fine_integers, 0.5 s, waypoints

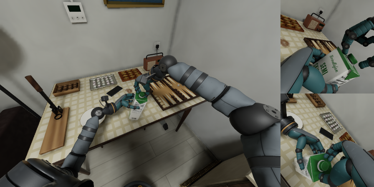R 484 157 240, 1 1 -100, 41 91 1, 39, tips 15 20 125, 23 73 125, 6 74 125, -10 41 66, -22 39 60. L 478 183 163, 35 -90 -27, -93 -35 -4, 62, tips 15 -8 124, 22 -85 125, 5 -86 126, -12 -87 122, -28 -86 109. Camera 132 32 581, 69 27 -68, 36 -93 0
48382,15682,24047,6575,30662,157,3851,1517,1998,12463,2327,7333,12503,606,7366,12514,-979,4052,6613,-2151,3903,5970,47812,18311,16335,16929,-12137,13281,6218,1549,-825,12450,2157,-8501,12544,456,-8585,12559,-1166,-8652,12152,-2800,-8573,10905

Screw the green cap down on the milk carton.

48310,15866,23647,-1725,31362,80,3844,1530,2009,12465,2438,7272,12591,606,7367,12457,-980,4052,6617,-2102,3905,5912,47901,18316,15970,16974,-12117,13170,4710,1358,-2459,12331,2056,-7899,12544,461,-8215,12501,-1267,-8450,12152,-2704,-8169,11006
